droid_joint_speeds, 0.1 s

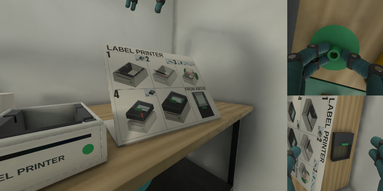R joints 149 41 -72 63 111 -90 11, 566 48 386, 28 35 -89, 57 69 45, 119, tips 0 -69 146, 12 67 147, -12 67 147. L joints 75 107 -75 43 -57 83 -164, 357 766 61, 1 -3 -100, -50 -87 2, 16, tips 0 17 145, 12 -16 147, -12 -16 146. Torso joints 362. Base. Head 6 7. Camera 184 9 146, 99 10 -12, 10 -100 0

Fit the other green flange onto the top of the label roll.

[-0.23, 0.69, 0.24, 1.46, 0.05, 0.97, 0.45, 0.09, 0.000, 0.000, 0.000, 0.000, 0.000, 0.000, 0.000, 0.000, 0.000, 0.20, 0.34, 0.23, 0.40, -0.04, 0.38, 0.22, 0.99, 0.000, 0.000, 0.000, 0.000, 0.000, 0.000, 0.000, 0.000, 0.000, 0.001, 0.000, 0.000, 0.00, 0.00, 0.00]
